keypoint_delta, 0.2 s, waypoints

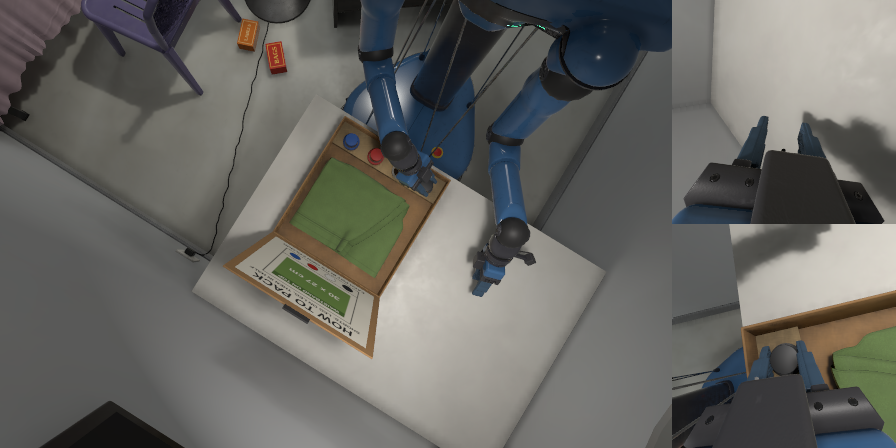R 265 1388 179, 50 80 -35, -57 0 -82, 35. L 396 1342 -99, -15 78 -61, 20 63 75, 44. Base. Camera 1445, 0 100 5, 100 0 0

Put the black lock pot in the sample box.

R500498500505500506495500494 L501500500499499500498499500 B500500500
